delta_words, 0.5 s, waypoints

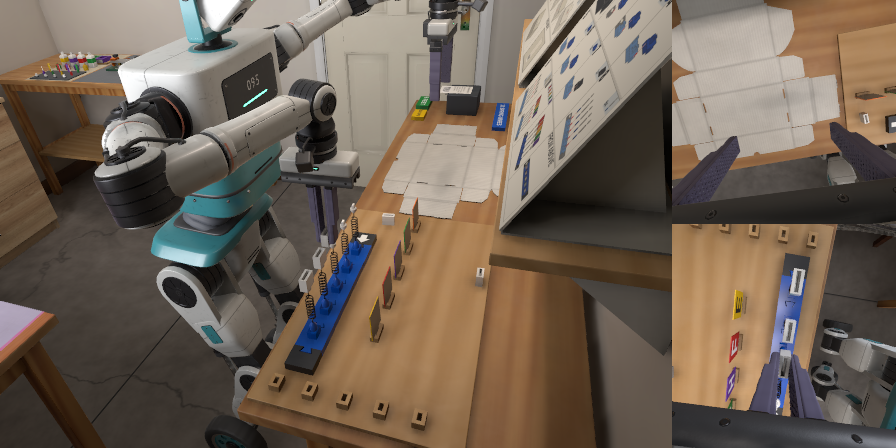R -59 518 728, 0 100 0, -95 0 33, 13. L 232 417 1199, 0 100 0, -37 0 -93, 128. Base. Camera 700, -5 56 83, 100 8 0

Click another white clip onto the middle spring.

R right 7 down 5 away 20 tipaway 0 close 13 L right 0
